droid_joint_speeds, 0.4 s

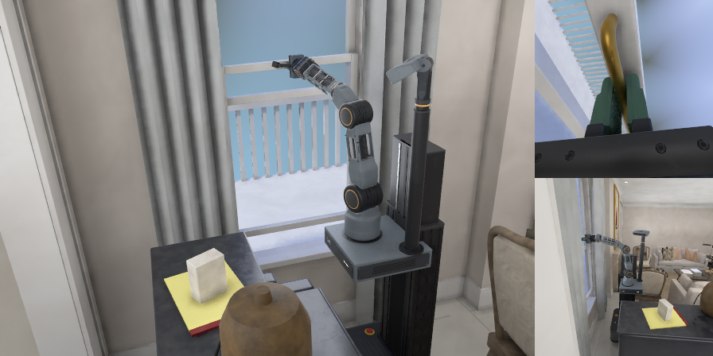R joints 73 3 71 -40 27 -52, 163 -535 516, -1 -100 -9, 0 -9 100, 10. Torso joints 530. Camera 786 1500 891, -21 -89 -40, -97 25 -5

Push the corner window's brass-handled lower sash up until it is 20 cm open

[0.00, 0.15, -0.47, 0.19, 0.14, -0.24, 1.00, 0.000]
